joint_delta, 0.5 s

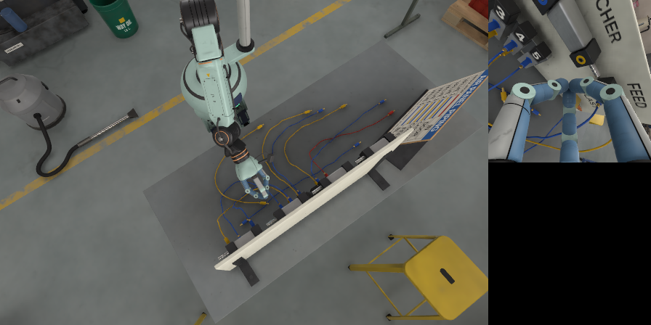R joints 21 21 113 -60 -21 110, 621 -154 1107, 81 1 -58, 28 -89 37, 2, tips 0 -10 145, 7 4 144, -7 4 144. Torso joints 313. Base. Camera 844 -285 2083, -35 13 -93, 54 84 -8

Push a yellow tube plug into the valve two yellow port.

R654454632393321423513t500495502i506503502m494503502 B500500500
